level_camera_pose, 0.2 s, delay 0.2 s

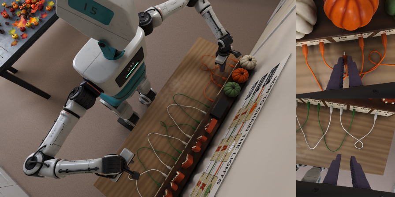R -172 892 -31, 5 100 -3, -57 0 -82, 26. L 408 1083 568, 22 96 -15, -57 0 -82, 12. Base. Camera 1123, -8 94 32, 100 9 0
R457723242505600497443500418026 L602771392522596485443500418012 B500500500

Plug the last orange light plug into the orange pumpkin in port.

L608771387522596485443500418000
